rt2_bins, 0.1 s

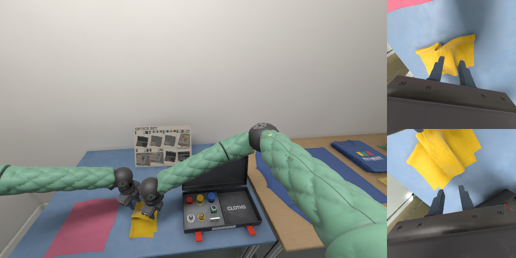R 512 206 94, 2 6 -100, 94 -35 0, 33. L 554 319 94, -3 -7 -100, 94 -34 0, 33. Base. Camera 154 9 836, 83 2 -55, 2 -100 0

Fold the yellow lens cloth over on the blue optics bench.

0 125 128 128 127 128 116 179 131 127 128 129 128 116 178 128 128 128
